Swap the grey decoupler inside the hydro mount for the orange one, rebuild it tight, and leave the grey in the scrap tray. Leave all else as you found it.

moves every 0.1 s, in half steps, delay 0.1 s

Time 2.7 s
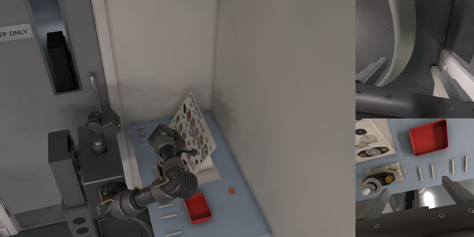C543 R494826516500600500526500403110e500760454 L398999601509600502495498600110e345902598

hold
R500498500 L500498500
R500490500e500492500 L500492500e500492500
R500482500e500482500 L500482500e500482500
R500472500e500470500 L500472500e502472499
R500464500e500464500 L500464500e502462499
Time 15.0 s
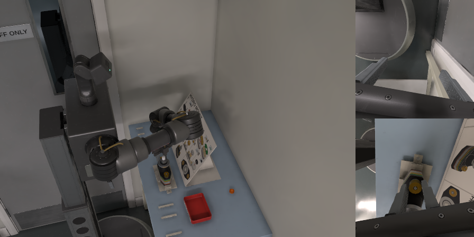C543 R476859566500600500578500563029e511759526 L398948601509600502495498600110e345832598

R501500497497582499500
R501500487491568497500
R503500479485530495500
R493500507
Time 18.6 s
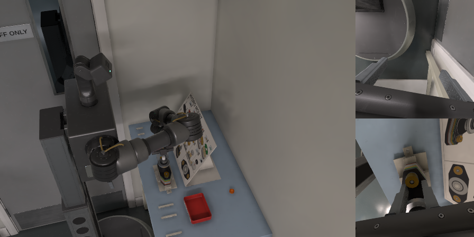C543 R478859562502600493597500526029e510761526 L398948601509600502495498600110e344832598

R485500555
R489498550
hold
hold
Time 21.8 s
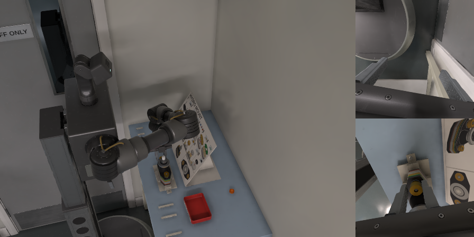C543 R475859568502600492597500526029e507762530 L398948601509600502495498600110e345832598

R520500475
R520500446
R507498452
R493500478
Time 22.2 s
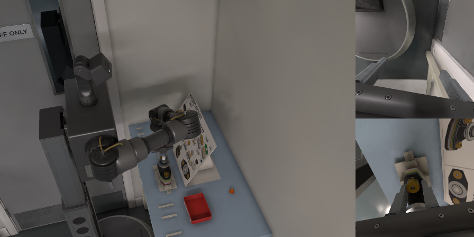C543 R478859563502600493597500526029e509760528 L398948601509600502495498600110e344833598

R479500523
R479500552
R491500549
R507500522
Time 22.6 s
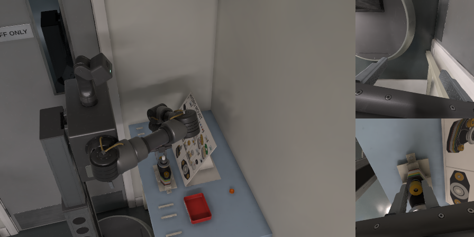C543 R475859568502600492597500526029e507761531 L398948601509600502495498600110e344833598

R521500477
R520500446
R508500450
R493500478
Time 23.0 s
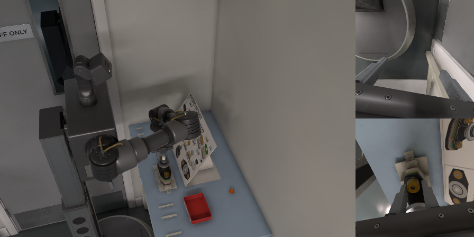C543 R478859563502600493597500526029e509761528 L398948601509600502495498600110e344833598

R480500525
R480500554
R491500549e474492534
R506500520e492492513
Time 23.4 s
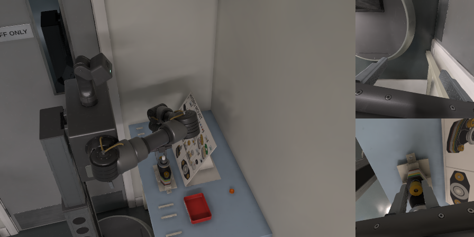C543 R476859568502600492597500526029e507762530 L398948601509600502495498600110e344833598

R521498477
R520500446
R509498451
R493500478
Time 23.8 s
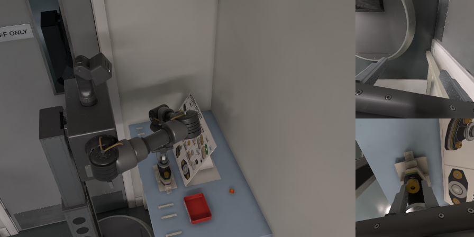C543 R478859563502600493597500526029e509760528 L398948601509600502495498600110e344833598

R483500525
R485500555
R491500549
hold
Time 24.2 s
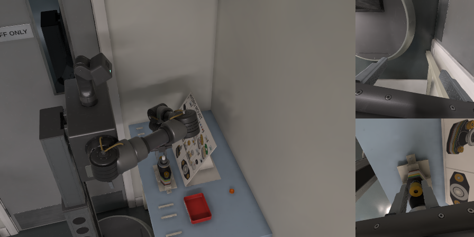C543 R476859568502600492597500526029e507761530 L398948601509600502495498600110e344833598

hold
hold
hold
R502498503
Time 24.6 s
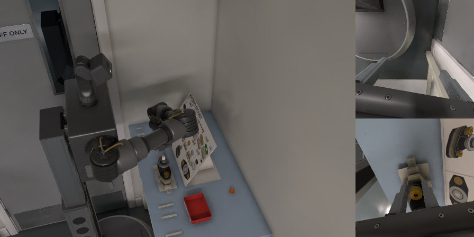C543 R476859569502600493597500526029e506761532 L398948601509600502495498600110e344833598

R507498500
R514498474
R516500447
R508500450
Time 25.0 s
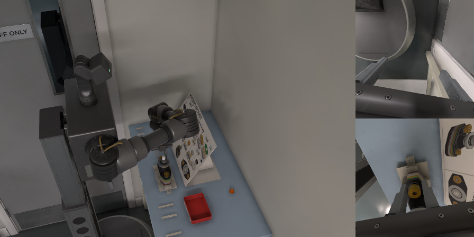C543 R477859567502600493596500526030e507761531 L398948602509600502495499600110e344833598

R494502476
R481500522
R480500554
R491498549e473494536
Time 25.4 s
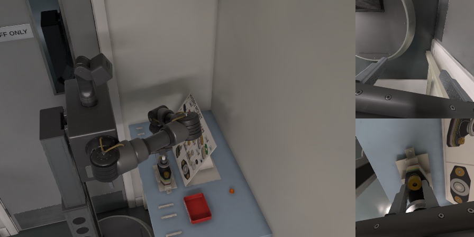C543 R476859565502600493597500526030e509761528 L398948601509600502495498600110e344833598

R506500520
R521500477
R520500446
R508500450
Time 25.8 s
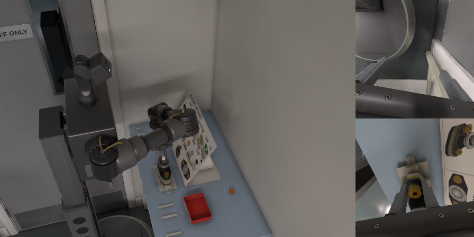C543 R477859567502600492596500526030e507760531 L398948601509600502495498600110e345832598

R491500479
R478500524
R480500554
R491500549
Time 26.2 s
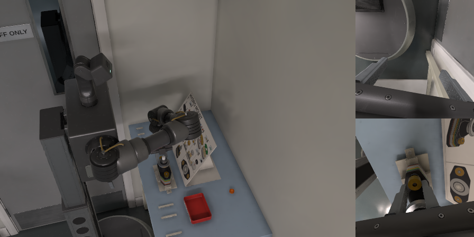C543 R476859565502600493597500526030e509761528 L398948601509600502495498600110e345832598

R506500520
R521498477
R519500449
R506500453
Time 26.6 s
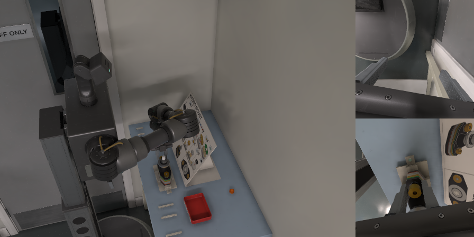C543 R477859566502600492596500526029e507761530 L398948601509600502495498600110e345832598

R492500481
R483500525
R488500551500500500500e473494536
R495500532507500503500e496496505
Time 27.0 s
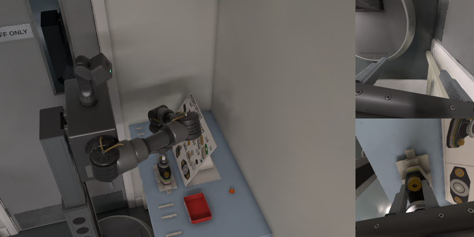C543 R476859565502600493597500526029e509761528 L398948601509600502495498600110e345832598

R504500495515500505500
R507500478
hold
R501500497503500501500
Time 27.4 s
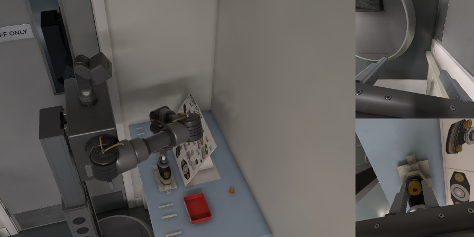C543 R477859566500600499597500526029e511761526 L398948601509600502495498600110e345832598

R498500504500500500484
hold
hold
hold
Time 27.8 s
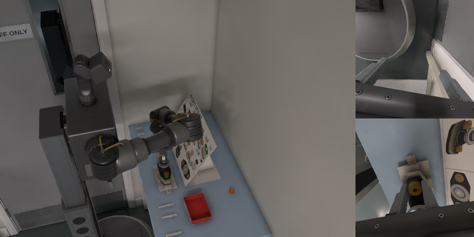C543 R476859566500600499597500526025e511761525 L398948602509600502495499600110e345832598

hold
hold
R499500498500492500500
R501500497500454500500
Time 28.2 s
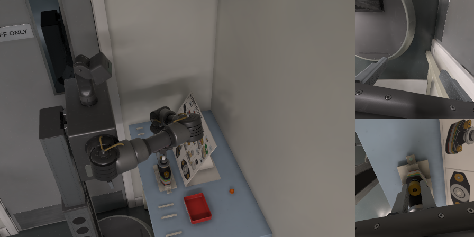C543 R477859566500600500596500526023e511761525 L398948601509600502495498600110e345832598

R501498497500420500500
R501496497500432500500
R501494497
R501492497
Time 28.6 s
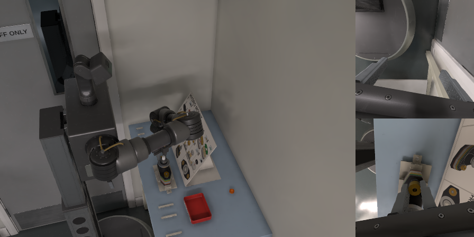C543 R477859566500600500578500562023e511759526 L398948601509600502495498600110e345832598

R500492500
hold
hold
hold
R502480499500502500500
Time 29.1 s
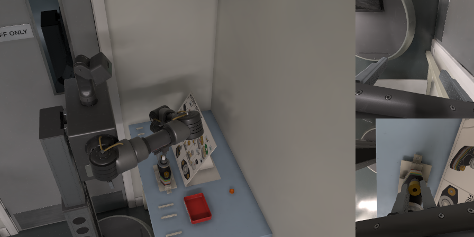C543 R477858566500600500578500563023e511758526 L398948601509600502495498600110e345832598

R502456499500506500500e503462498 Le500502500
R499430498500514500500e502440496
R498416497500522500500
R503408486500530500500
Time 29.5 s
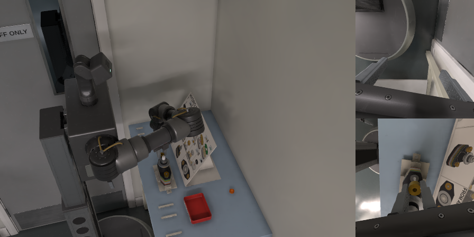C543 R477850566500600500581500559023e511752525 L398948601509600502495498600110e345832598

R510418467500532500500
R518446436500532500500
R525480410498528501500
R529510398498524501500
